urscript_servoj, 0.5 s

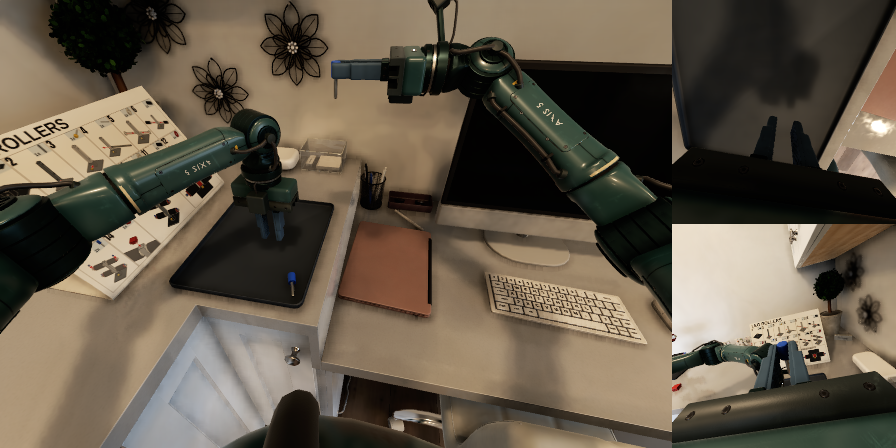R joints 74 38 -48 81 -51 49 -49, 588 -75 350, 27 96 -3, 96 -27 -1, 14. L joints 83 14 -78 66 -99 98 33, 548 70 63, -4 2 -100, -31 -95 -1, 21. Torso joints 417. Base. Head -7 40. Camera 114 -10 440, 76 -9 -64, -12 -99 0
servoj([1.2860, 0.6556, -0.8325, 1.4127, -0.8842, 0.8620, -0.8520]) # right
rq_move(224) # right
servoj([1.4414, 0.2445, -1.3665, 1.1556, -1.7362, 1.7172, 0.5746]) # left
rq_move(206) # left
set_torso([0.417])
set_base([0.000, 0.000, 0.0000])
set_head([-0.1201, 0.6988])

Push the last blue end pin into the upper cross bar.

rq_move(255) # right
servoj([1.4408, 0.2317, -1.3522, 1.1694, -1.6975, 1.7666, 0.6971]) # left
set_base([0.000, 0.000, 0.0001])
